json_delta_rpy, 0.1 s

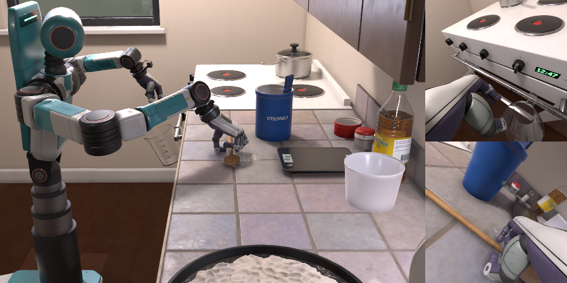R 656 -200 907, 0 0 -100, 100 1 0, 10, tips 18 27 104, 18 68 105, 6 36 87, -9 31 79, -18 33 70. L 353 435 870, 16 -40 -90, -50 -82 27, 34, tips 15 -23 122, 23 -72 123, 6 -72 123, -9 -32 78, -18 -32 70. Camera 619 -1641 1519, -1 93 -37, 100 1 -1

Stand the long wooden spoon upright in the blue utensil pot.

{"right": {"grip": 0.10, "thumb": {"thumb_x": -0.2, "thumb_y": 1.9, "thumb_z": -0.3}, "index": {"index_x": 0.3, "index_y": -1.2, "index_z": -0.5}}}
